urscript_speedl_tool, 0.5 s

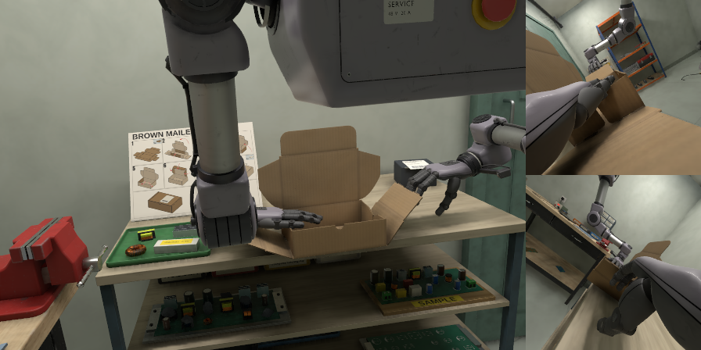R 393 352 930, -49 87 -8, -85 -50 -15, 62, tips 15 8 125, 24 86 125, 5 85 125, -14 86 122, -36 86 109. L 30 417 879, 46 89 -7, -89 45 -13, 29, tips 56 -104 74, 30 -143 97, 5 -153 102, -20 -144 97, -44 -122 85. Base. Camera 1268, -2 25 97, 100 8 0

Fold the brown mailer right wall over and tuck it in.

speedl(in_tool([-0.007, 0.132, 0.011, -0.09, -0.01, -0.01]), a=5) # right
rq_move(88) # right
set_thumb([0.000, 0.000, 0.000]) # right
set_index([0.000, 0.000, 0.000]) # right
set_middle([0.000, 0.000, 0.000]) # right
set_ring([0.000, 0.000, 0.000]) # right
set_little([0.000, 0.000, 0.000]) # right
speedl(in_tool([0.000, 0.000, 0.000, 0.00, 0.00, 0.00]), a=5) # left
rq_move(174) # left
set_thumb([-0.002, 0.000, -0.001]) # left
set_index([0.000, 0.000, 0.000]) # left
set_middle([0.000, 0.000, 0.000]) # left
set_ring([0.000, 0.000, 0.000]) # left
set_little([0.000, 0.000, 0.002]) # left
set_base([0.000, 0.000, 0.000])
